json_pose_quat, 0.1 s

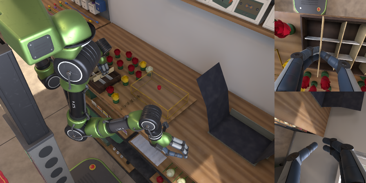R 280 -537 247, 42 -67 -61, 33 -51 79, 13, tips 0 -15 146, 12 14 146, -12 14 147. L 455 252 89, 1 -10 -100, 0 100 -10, 0, tips 0 6 144, 12 -7 145, -12 -7 146. Base. Camera -203 -835 1164, 46 53 -71, 74 -68 -3
{"right": {"position": [0.280, -0.537, 0.247], "rotation": [0.423, 0.862, 0.253, 0.120], "gripper": 0.013, "thumb": [0.000, -0.015, 0.146], "index": [0.012, 0.014, 0.146], "middle": [-0.012, 0.014, 0.147]}, "left": {"position": [0.455, 0.252, 0.089], "rotation": [0.004, 0.002, 0.999, -0.049], "gripper": 0.000, "thumb": [0.000, 0.006, 0.144], "index": [0.012, -0.007, 0.145], "middle": [-0.012, -0.007, 0.146]}, "base": [0.000, 0.000, 0.000]}

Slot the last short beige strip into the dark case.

{"right": {"position": [0.281, -0.537, 0.247], "gripper": 0.012}, "left": {"position": [0.454, 0.252, 0.082], "rotation": [0.005, 0.001, 0.999, -0.049], "thumb": [0.000, -0.020, 0.127], "index": [0.012, 0.016, 0.132], "middle": [-0.012, 0.018, 0.131]}}
